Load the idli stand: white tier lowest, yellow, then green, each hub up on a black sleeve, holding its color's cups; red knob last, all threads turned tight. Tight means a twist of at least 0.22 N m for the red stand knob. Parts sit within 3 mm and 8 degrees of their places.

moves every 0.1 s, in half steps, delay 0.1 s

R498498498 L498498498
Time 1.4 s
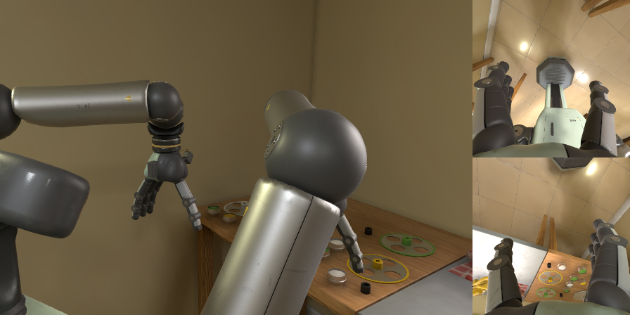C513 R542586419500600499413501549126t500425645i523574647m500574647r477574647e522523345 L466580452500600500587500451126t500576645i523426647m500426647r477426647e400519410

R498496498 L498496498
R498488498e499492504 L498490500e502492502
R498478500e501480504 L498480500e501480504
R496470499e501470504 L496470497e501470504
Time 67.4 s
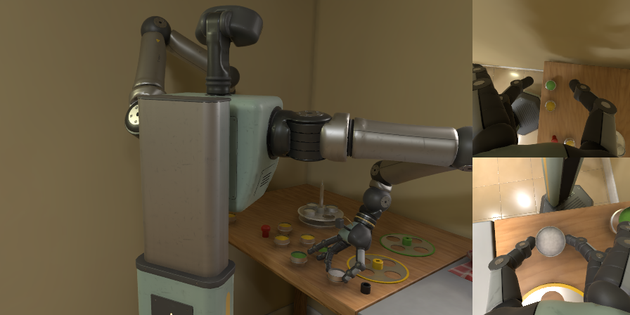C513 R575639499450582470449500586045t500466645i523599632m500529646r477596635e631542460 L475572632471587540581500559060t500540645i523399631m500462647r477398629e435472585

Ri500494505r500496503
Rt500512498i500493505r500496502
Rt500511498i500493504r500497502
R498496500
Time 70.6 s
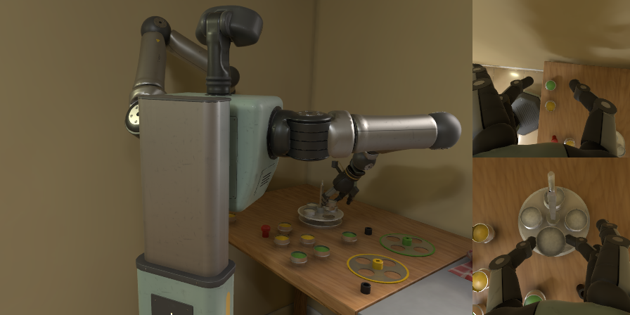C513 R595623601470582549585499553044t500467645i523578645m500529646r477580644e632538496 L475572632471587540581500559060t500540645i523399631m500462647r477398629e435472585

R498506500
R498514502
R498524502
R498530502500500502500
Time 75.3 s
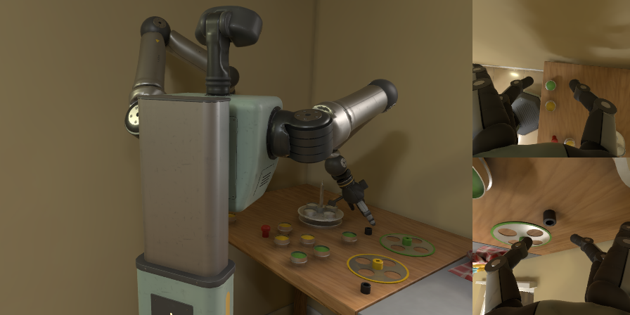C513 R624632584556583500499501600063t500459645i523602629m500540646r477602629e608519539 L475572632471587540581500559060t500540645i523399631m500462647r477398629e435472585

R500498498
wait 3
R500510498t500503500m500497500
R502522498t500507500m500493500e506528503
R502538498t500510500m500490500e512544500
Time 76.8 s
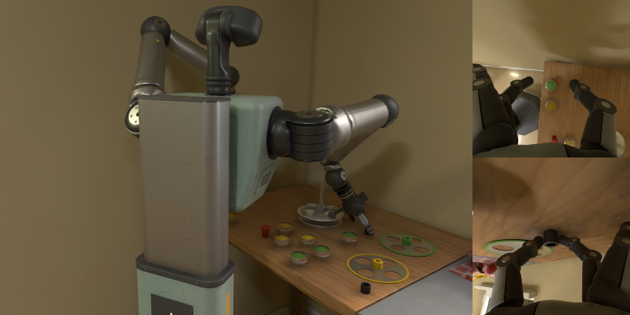C513 R625643584556583500499501600020t500479644i523600631m500517645r477599632e610530539 L475572632471587540581500559060t500540645i523399631m500462647r477398629e435472585

Ri500494505m500488496r500494505
Ri500494505r500494505
Ri500494505r500493505
Ri500494504r500493504
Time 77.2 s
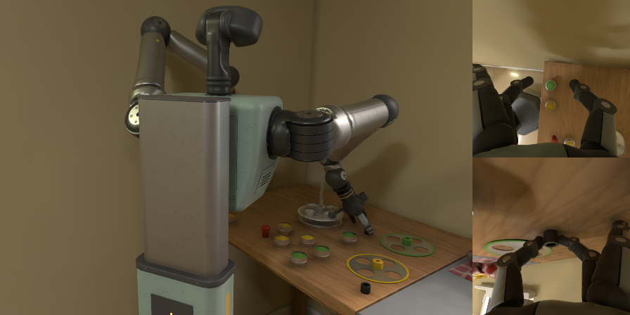C513 R625643584556583500499501600020t500480644i523594636m500517646r477593637e610530539 L475572632471587540581500559060t500540645i523399631m500462647r477398629e435472585

hold
Rr500495503
Rr500493504
Ri500505497r500505497
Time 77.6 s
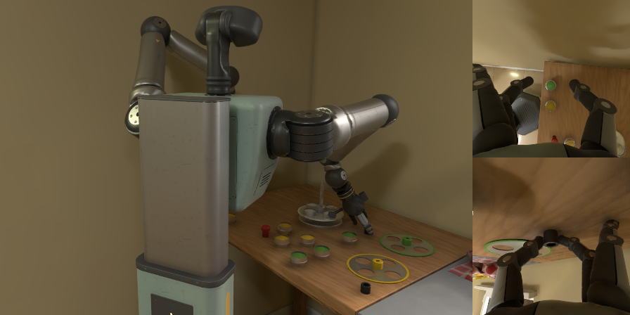C513 R625643584556583500499500600020t500480644i523588641m500517646r477586641e610530539 L475572632471587540581500559060t500540645i523399631m500462647r477398629e435472585

Rr500506496
Rr500506496
R498498500500500500500i500506496r500506496
R498498500i500506496r500506496
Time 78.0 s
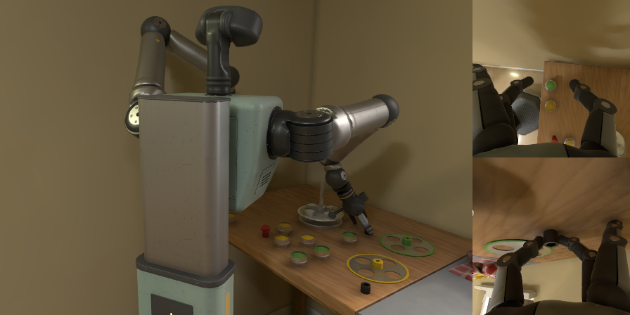C513 R625643584556583500499500600020t500480644i523592638m500517646r477591638e610530539 L475572632471587540581500559060t500540645i523399631m500462647r477398629e435472585

Ri500506496r500506496
Ri500505496r500506496
Ri500503498r500505496
hold
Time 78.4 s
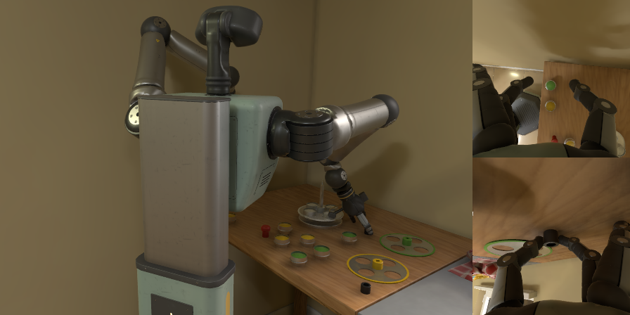C513 R625643584556583500499500600020t500480644i523598634m500517646r477598633e610530539 L475572632471587540581500559060t500540645i523399631m500462647r477398629e435472585

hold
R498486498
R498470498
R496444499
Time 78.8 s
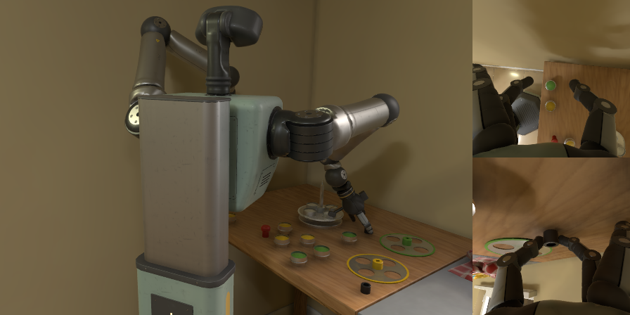C513 R625640584556583500499500600020t500480644i523598633m500517646r477600632e610528538 L475572632471587540581500559060t500540645i523399631m500462647r477398629e435472585

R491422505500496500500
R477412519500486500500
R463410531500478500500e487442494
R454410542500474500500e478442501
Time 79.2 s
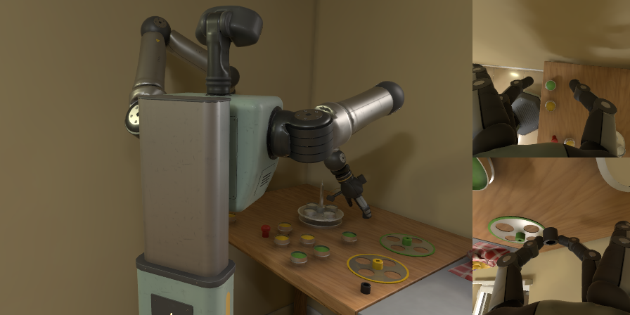C513 R620622588555583506489500599008t500484643i523598633m500510643r477600632e610517535 L475572632471587540581500559060t500540645i523399631m500462647r477398629e435472585

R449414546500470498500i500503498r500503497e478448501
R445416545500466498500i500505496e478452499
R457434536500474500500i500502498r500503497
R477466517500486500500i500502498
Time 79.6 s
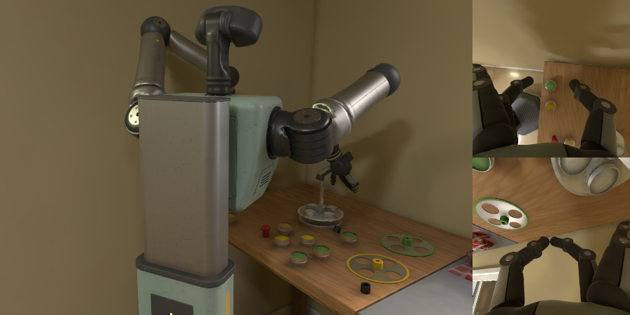C513 R611606597554583517469500595000t500488642i523601631m500506642r477602629e607508534 L475572632471587540581500559060t500540645i523399631m500462647r477398629e435472585

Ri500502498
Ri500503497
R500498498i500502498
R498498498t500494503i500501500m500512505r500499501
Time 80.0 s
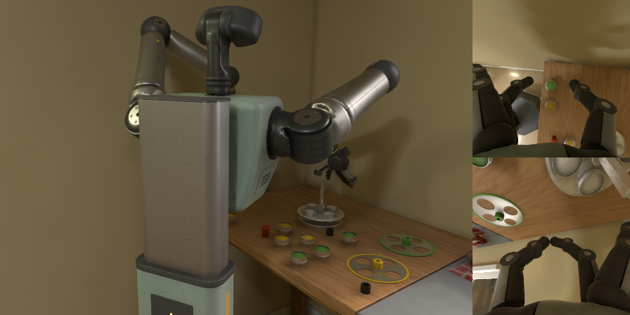C513 R609604599553583519466500594000t500488641i523603629m500506642r477603628e606505534 L475572632471587540581500559060t500540645i523399631m500462647r477398629e435472585

R503504490500492500500t500490503m500515505
R510512483500482500500t500487503i500499501m500516504
R520522474500474500500t500487501m500514501
R520528469502466500500t500487501m500513500
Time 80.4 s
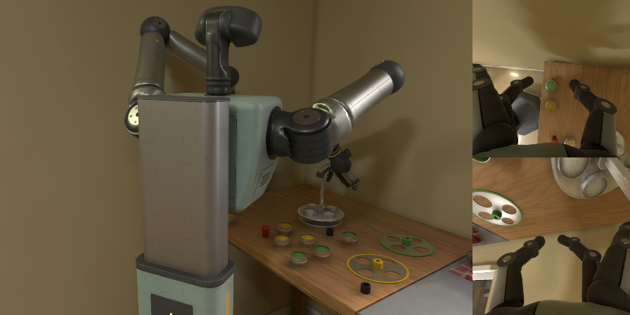C513 R611607596551583525455500589028t500477645i523602630m500522647r477602629e611507529 L475572632471587540581500559060t500540645i523399631m500462647r477398629e435472585

R515534466502458500500t500487500m500512500e563534424
R505534464500454500500t500491500e568556415
R490536468500452500500i500502498m500504500e565570410
R473536474500450500500e552574418
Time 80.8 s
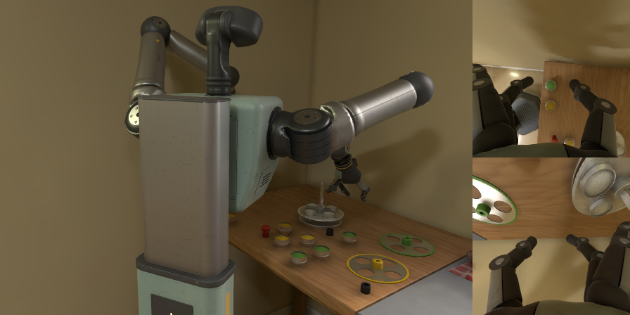C513 R612615589539583540428500570050t500465645i523601631m500533647r477602629e625517511 L475572632471587540581500559060t500540645i523399631m500462647r477398629e435472585

R456538480500452500500e535564436
R444540484500452500500e523550453
R437542485500456500500e515544464
R440540482502462500500e514548472
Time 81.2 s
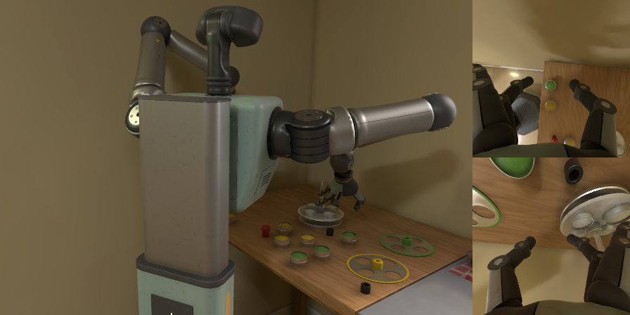C513 R603623586525583550410500544051t500465645i523601631m500534647r477602629e630527501 L475572632471587540581500559060t500540645i523399631m500462647r477398629e435472585

R444534478502470500500e509542475
R453528477500478500500e504530486
R463522479500488500500e500518498
R472516482e497508504
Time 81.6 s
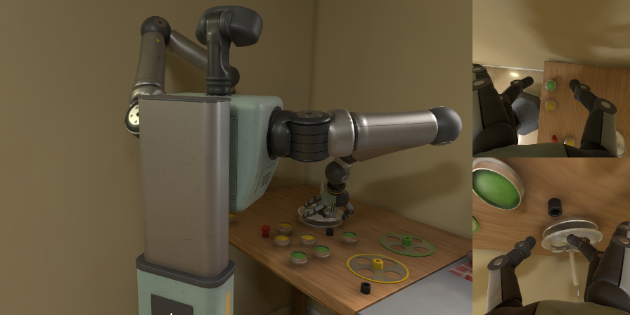C513 R592630582515583554403501526052t500464645i523601631m500534647r477602629e632535496 L475571632471587540581500559060t500540645i523399631m500462647r477398629e435472585

R484508488
hold
R499500496500498500500
R498498498
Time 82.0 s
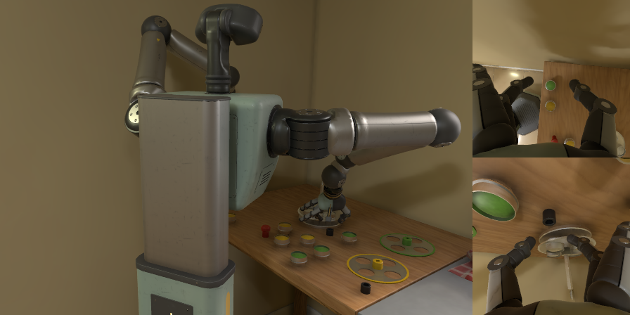C513 R589632580514583554403500525052t500464645i523601631m500534647r477602629e632536496 L475572632471587540581500559060t500540645i523399631m500462647r477398629e436471586

hold
hold
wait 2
R498498502
hold
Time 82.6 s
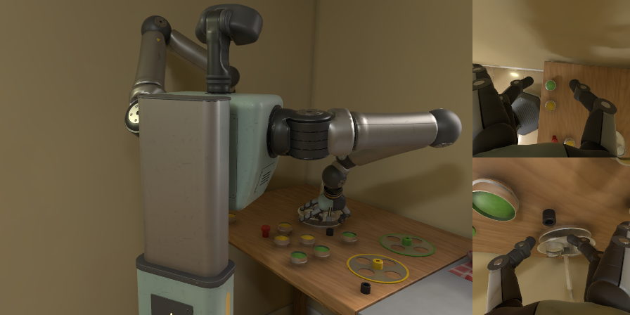C513 R589632580514583554403500524052t500464645i523601631m500534647r477602629e632536496 L475572632471587540581500559060t500540645i523399631m500462647r477398629e436471586

hold
R498508498i500502498m500499500
R499520496500502502500t500504500m500496500
R499536496t500507500m500492500
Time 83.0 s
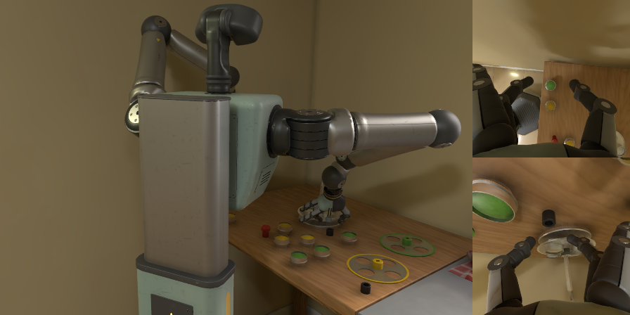C513 R589634580514583554403500525050t500465645i523601631m500533647r477602629e632537497 L475572632471587540581500559060t500540645i523399631m500462647r477398629e436471586

R498544498t500511500i500502498m500490500
R498536500t500512500m500489500e502534498
R498522500t500512500m500489500e503528494
R500510498t500502499m500497499
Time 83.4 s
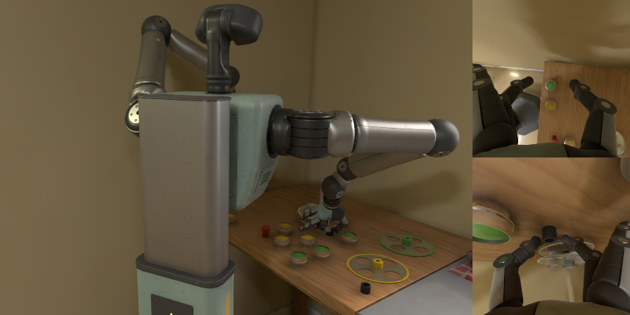C513 R589642579514583554403500525026t500477645i523600632m500521647r477602629e632544497 L475572632471587540581500559060t500540645i523399631m500462647r477398629e436471586

Rt500505499i500501499m500492498r500497503
Rt500508497i500497502m500487495r500495504
Rt500510497i500494504m500486495r500494505
Ri500494505r500494505
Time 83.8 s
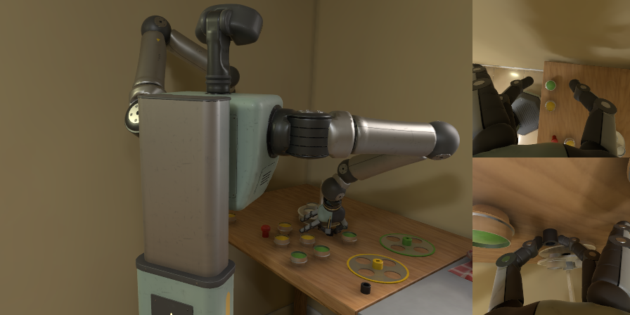C513 R589643579514583554403500525020t500479644i523594636m500517646r477598633e632544496 L475572632471587540581500559060t500540645i523399631m500462647r477398629e436471586

Ri500496503r500494505
Ri500498501r500493505
Rr500493504
Ri500502498r500503497
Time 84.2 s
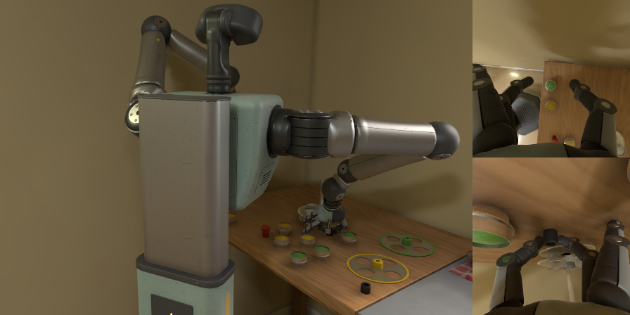C513 R589643579514583554403500525020t500480644i523589640m500517646r477591638e632544496 L475572632471587540581500559060t500540645i523399631m500462647r477398629e436471586

Ri500505497r500506496
Ri500506496
Ri500505496r500506496
Ri500502498r500505496
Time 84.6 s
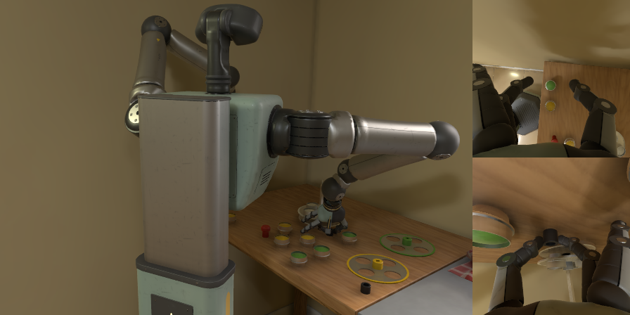C513 R589643579514583554403500525020t500480644i523595636m500517646r477597634e632544496 L475572632471587540581500559060t500540645i523399631m500462647r477398629e436471586

Ri500502498r500502498
Ri500505496r500502498
hold
hold
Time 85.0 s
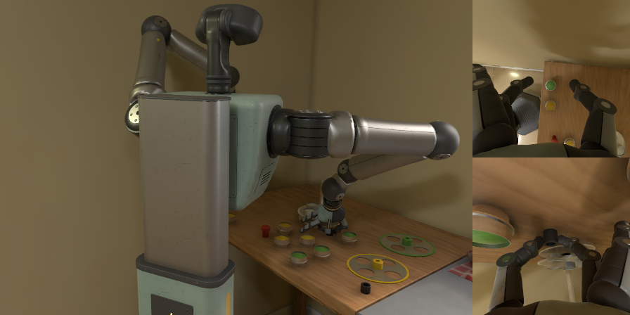C513 R589643579514583554403500525020t500480644i523599632m500517646r477598633e632544496 L475572632471587540581500559060t500540645i523399631m500462647r477398629e436471586

hold
R498486498
R498472500500500498500
R498446502
R497424508
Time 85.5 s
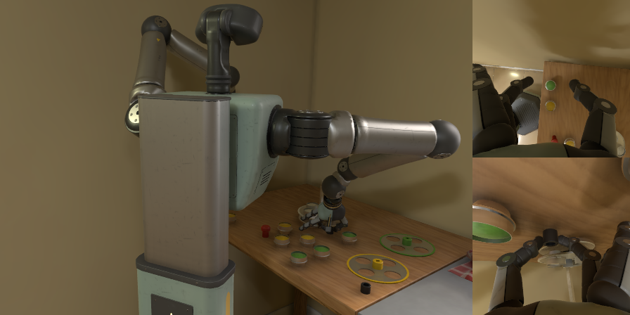C513 R589639580514583554403500525020t500480644i523600631m500517646r477598633e632541496 L475572632471587540581500559060t500540645i523399631m500462647r477398629e436471586

R496412526
R495412548e490448545
R494414562e484446556
R495414568e480446554
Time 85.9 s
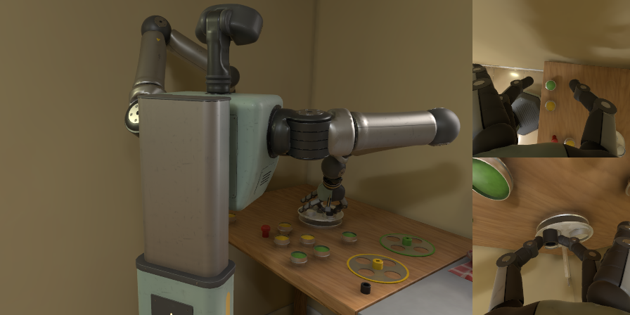C513 R589623585514583555403500525020t500480644i523600631m500517646r477598633e631534499 L475571631471587541581500559060t500540645i523399631m500462647r477398629e436471586

R495414568e479450548
R495414568500498500500e478452543
R495424566
R495438564500500498500
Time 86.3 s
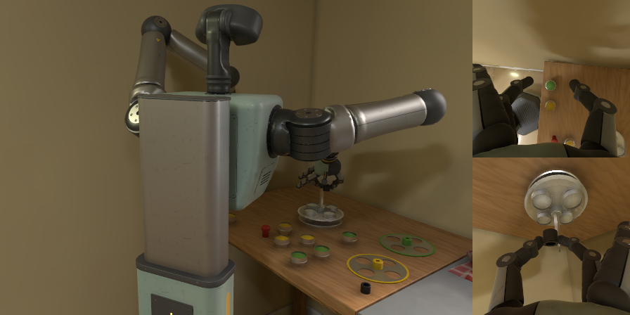C513 R588604601513583554403500524020t500480644i523600631m500517646r477599633e627523509 L475572632471587540581500559060t500540645i523399631m500462647r477398629e436471586

R495464554
R497488536
R498498518
hold
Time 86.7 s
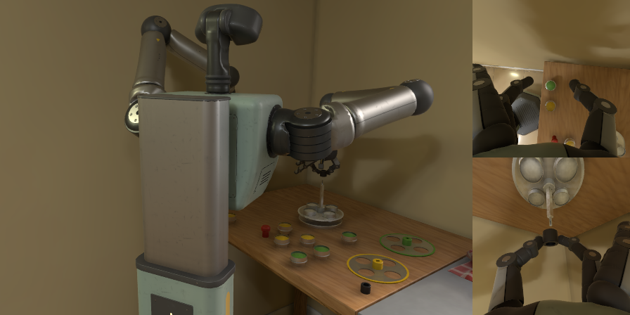C513 R588596613514583554403500525020t500480644i523600631m500517646r477599633e622518518 L475572632471587540581500559060t500540645i523399631m500462647r477398629e436471586

hold
hold
hold
hold
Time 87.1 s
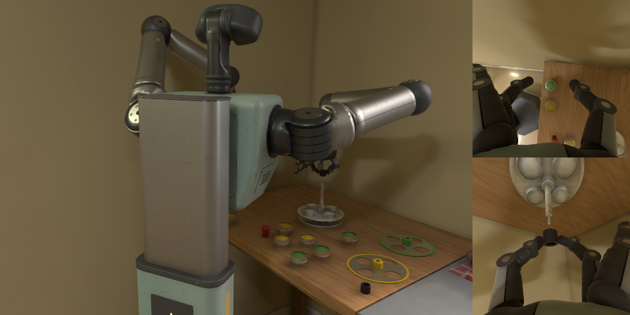C513 R587596613514583554403500524020t500480644i523600631m500517646r477599633e622518518 L475572632471587540581500559060t500540645i523399631m500462647r477398629e435471586

hold
R500498498
R501498496
hold
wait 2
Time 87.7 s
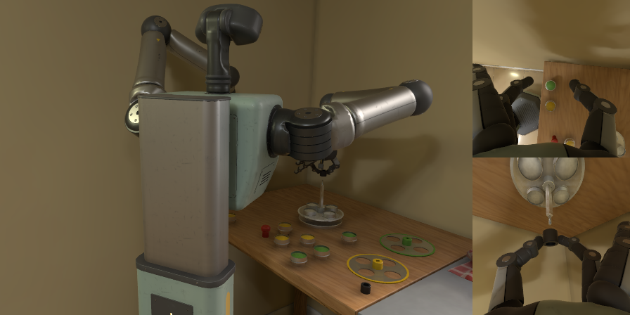C513 R588596613514583554403500525020t500480644i523600631m500517646r477599633e622519518 L475572632471587540581500559060t500540645i523399631m500462647r477398629e435471586

R498508500
R498518500500500502500
R500524500
R500526500
R498526500
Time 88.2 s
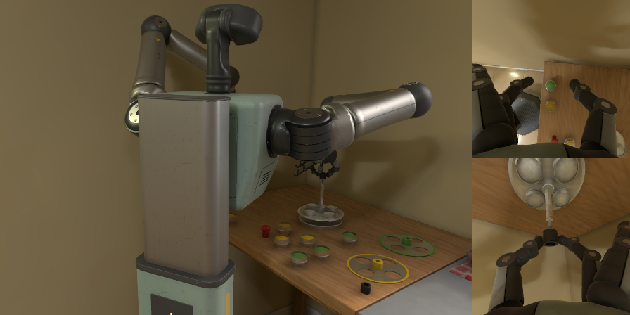C513 R588600613513583554403500525020t500480644i523600631m500517646r477599633e623521518 L475572632471587540581500559060t500540645i523399631m500462647r477398629e436471586

R498526498
R498526498e499510506
R498532498
R498542500
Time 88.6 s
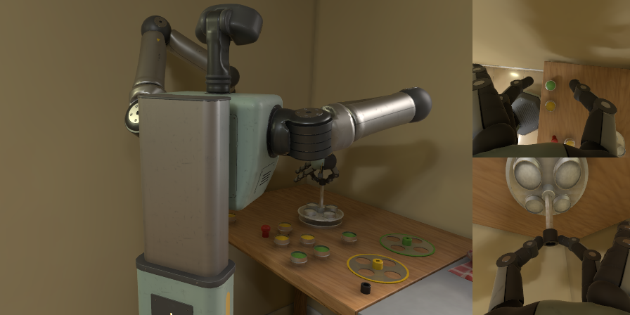C513 R588607613513583554403500524020t500480644i523600631m500517646r477599632e623524519 L475572632471587540581500559060t500540645i523399631m500462647r477398629e436471586

R500554500
R498560498
R498560498
R498554498e497526508
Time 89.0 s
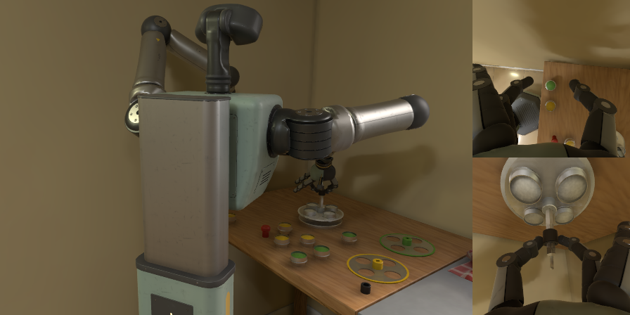C513 R588619613513583554403500525020t500480644i523600631m500517646r477599632e623532521 L475572632471587540581500559060t500540645i523399631m500462647r477398629e436471586

R498544498
R498526500
R498514500
R498504498
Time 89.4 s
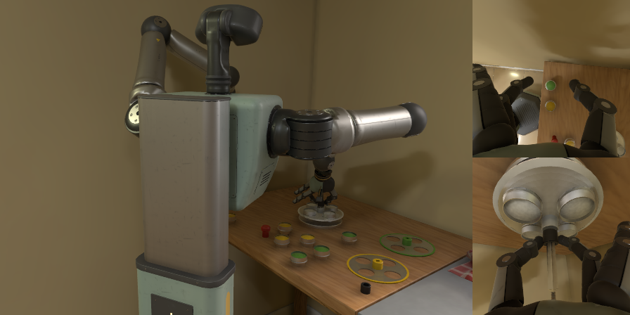C513 R588628614514583554403500525020t500480644i523600631m500517646r477599632e622535522 L475572632471587540581500559060t500540645i523399631m500462647r477398629e435471585

hold
R498498498
hold
Rt500506498i500503498m500491497r500502499
Rt500502499i500501499m500497499r500501500
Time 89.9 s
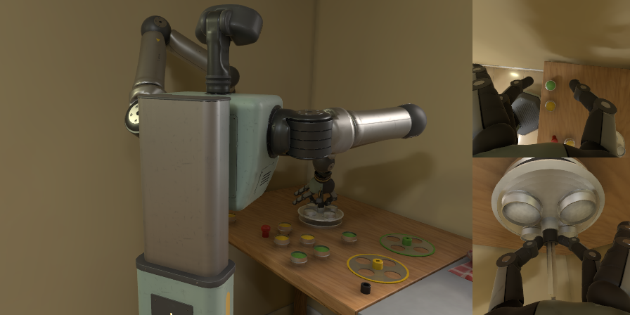C513 R588628613513583554403500525020t500480644i523601631m500517646r477600632e622535522 L475572632471587540581500559060t500540645i523399631m500462647r477398629e435471585

Rt500499500i500499501m500501500
Ri500499500
Rt500499500r500499501
Rt500499500i500502498m500501500
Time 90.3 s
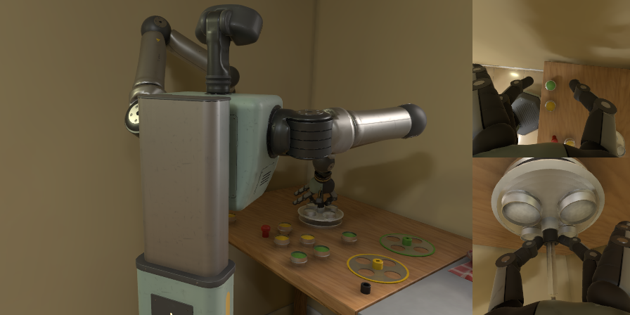C513 R588628613513583554403500525023t500478644i523598633m500519646r477599632e622535522 L475572632471587540581500559060t500540645i523399631m500462647r477398629e435471585

Rt500497500i500504496m500503500
R497490492t500492500i500504496m500508500r500501499
R495478481t500489500m500511500r500502498
R491468464t500487501m500513501r500503497
R489462448
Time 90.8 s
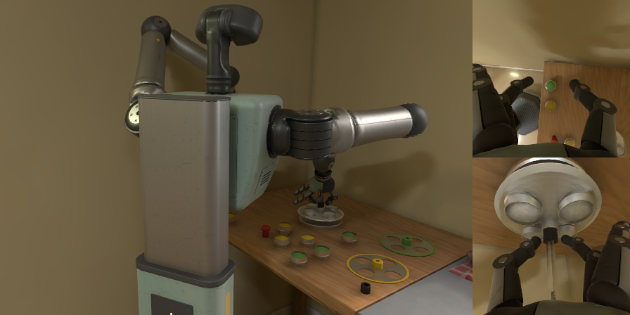C513 R587625611513583554403500524040t500470644i523597634m500528646r477598633e624533519 L475572632471587540581500559060t500540645i523399631m500462647r477398629e435471585

R493466434498498500500m500506500
R502474426494496501500t500497500i500504497e519480452
R516490415486494502500
R527504407479492503500m500501500
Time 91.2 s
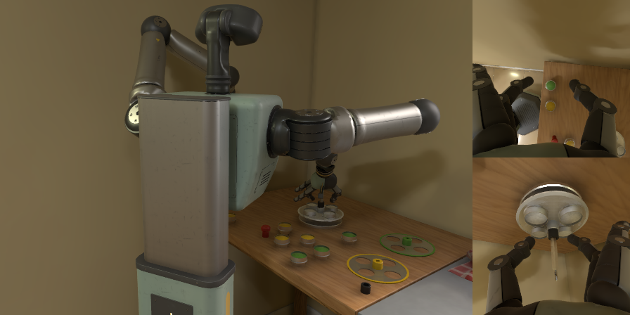C513 R587619596512585552403500522055t500463645i523598633m500535646r477599633e628529508 L475572632471587540581500559060t500540645i523399631m500462647r477398629e435471586

R532512401477490505500i500504496
R532512401477490505500
R529512403477490503500i500504497
R531512403477490503500i500503498
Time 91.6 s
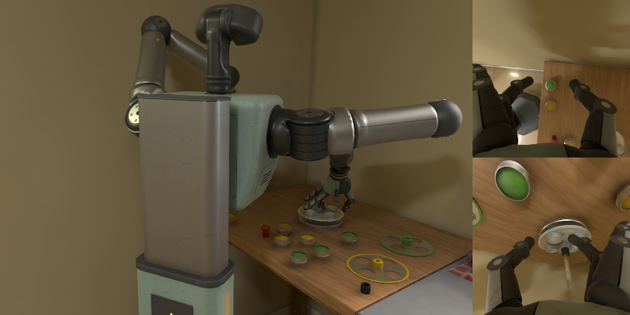C513 R593622577506592540401500516056t500462645i523599632m500536646r477599633e632530494 L475572632471587540581500559060t500540645i523399631m500462647r477398629e435471586

R531512403475490503500i500503497e505502432
R531514403476490501500e503502438
R531512405478490501500i500502498
R531512403476490501500
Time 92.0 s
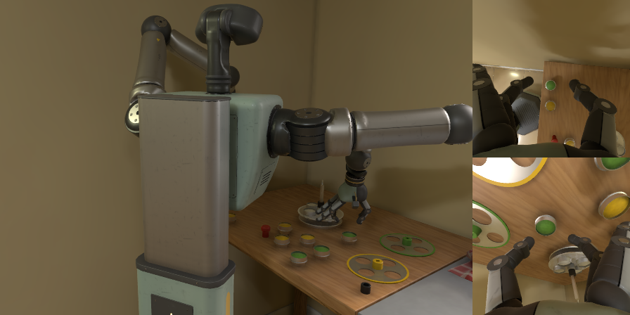C513 R601625553501598522400500507056t500462645i523600632m500536646r477599633e633533474 L475571632471587540581500559060t500540645i523399631m500462647r477398629e436471586

R531512403476490501500
R529514403478492499500
R527518409482494500500
R523520418486494500500
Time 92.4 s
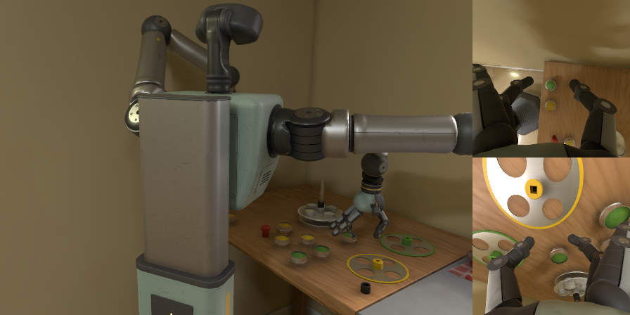C513 R608628532500600506400500501056t500462645i523601631m500536646r477599633e631537461 L475572632471587540581500559060t500540645i523399631m500462647r477398629e436471586

R518518440
R511514461
R505508480
hold
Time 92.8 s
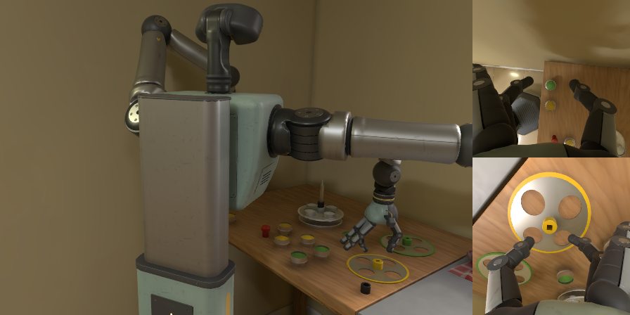C513 R611632521499600501400499498056t500462645i523601631m500536646r477599633e629540453 L475571632471587540581500559060t500540645i523399631m500462647r477398629e436471586

hold
hold
hold
hold
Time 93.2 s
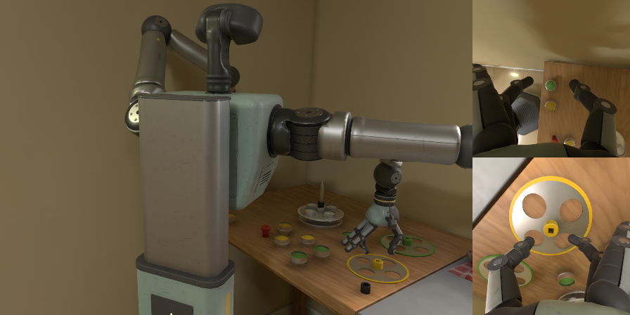C513 R612632520500600501400500499056t500462645i523601631m500536646r477599633e629540452 L475572632471587540581500559060t500540645i523399631m500462647r477398629e436471586

hold
R496496501
hold
R498498500
hold
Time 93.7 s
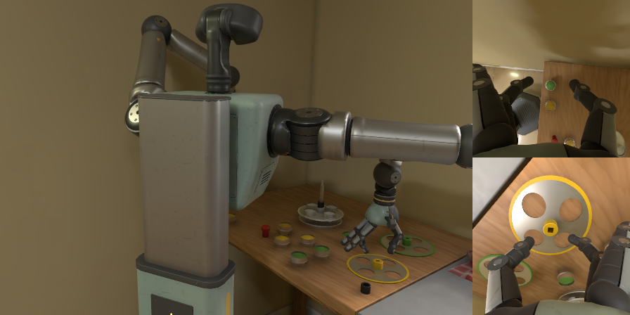C513 R611632520500600501400500499056t500462645i523601631m500536646r477599633e629540453 L475572632471587540581500559060t500540645i523399631m500462647r477398629e436471586

hold
R497506495498500498500t500504500i500502498m500497500r500504496
R497518494t500507500m500493500
R497530494t500510500m500490500
R499538494t500512500i500502498m500489500
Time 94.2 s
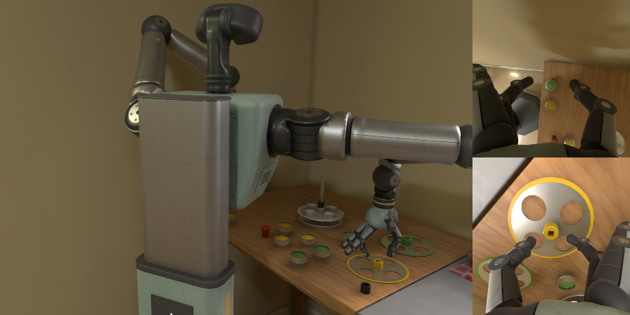C513 R611635519500600500400500498048t500466645i523601631m500532647r477598633e629540453 L475572632471587540581500559060t500540645i523399631m500462647r477398629e436471586

R499532496t500512500m500488500
R498520498500500500500t500503499i500502498m500496499
Rt500507498i500500499m500490497r500502498
Rt500502499i500503498m500497499r500504496
